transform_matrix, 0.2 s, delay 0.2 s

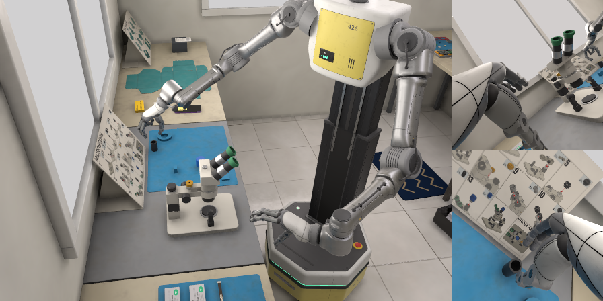R 549 -649 850, 0 0 -100, 87 -48 0, 51, tips 13 17 134, 25 85 135, 7 85 135, -11 43 71. L 672 156 928, 30 -68 -67, -27 61 -74, 104, tips 9 10 133, 25 -112 135, 6 -113 135, -11 -113 131. Base. Camera 1396 696 1891, -57 -57 -59, -71 70 1
right matrix: 0.484 0.875 0.002 0.549 0.875 -0.484 0.002 -0.649 0.003 0.001 -1.000 0.850; gripper: 0.051; thumb: 0.013 0.017 0.134; index: 0.025 0.085 0.135; middle: 0.007 0.085 0.135; ring: -0.011 0.043 0.071
left matrix: -0.913 -0.270 0.304 0.672 -0.407 0.612 -0.678 0.156 -0.003 -0.743 -0.669 0.928; gripper: 0.104; thumb: 0.009 0.010 0.133; index: 0.025 -0.112 0.135; middle: 0.006 -0.113 0.135; ring: -0.011 -0.113 0.131
base: 0.000 0.000 0.000

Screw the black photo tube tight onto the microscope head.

right matrix: 0.485 0.874 0.003 0.548 0.874 -0.485 -0.001 -0.654 0.001 0.002 -1.000 0.821; index: 0.026 0.085 0.135; ring: -0.011 0.044 0.071
left matrix: -0.914 -0.270 0.304 0.672 -0.406 0.611 -0.679 0.156 -0.003 -0.744 -0.668 0.928; middle: 0.007 -0.113 0.135
